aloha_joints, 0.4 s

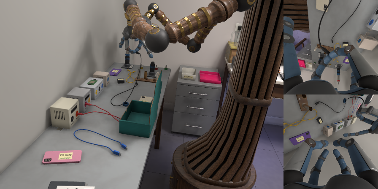R joints 55 26 -44 115 66 -98 -18, 671 -219 1096, 36 68 -64, 61 35 71, 29, tips 0 -24 179, 24 0 179, 0 25 179, -25 0 179. L joints 33 63 -79 105 76 -100 -57, 614 28 1051, -11 -17 -98, 57 80 -20, 0, tips 0 7 163, 137 0 164, -1 -8 163, -137 0 164. Torso joints 441. Base. Camera 343 1538 1465, 13 -90 -42, -99 -16 5
[0.576, 1.108, -1.370, 1.836, 1.327, -1.744, -0.997, 0.00, 0.000, 0.007, 0.163, 0.137, 0.000, 0.164, -0.001, -0.008, 0.163, -0.137, 0.000, 0.164, 0.965, 0.460, -0.772, 2.012, 1.158, -1.706, -0.313, 0.15, 0.000, -0.024, 0.179, 0.024, 0.000, 0.179, 0.000, 0.025, 0.179, -0.025, 0.000, 0.179, 0.441, 0.000, 0.000, 0.000]

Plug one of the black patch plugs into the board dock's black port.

[0.581, 1.103, -1.350, 1.834, 1.328, -1.749, -0.923, 0.00, 0.000, 0.004, 0.161, 0.139, 0.000, 0.163, -0.001, -0.002, 0.159, -0.136, 0.000, 0.165, 0.966, 0.459, -0.772, 2.012, 1.157, -1.705, -0.314, 0.15, 0.000, -0.024, 0.178, 0.024, 0.000, 0.179, 0.000, 0.024, 0.179, -0.025, 0.000, 0.179, 0.441, 0.000, 0.000, 0.000]
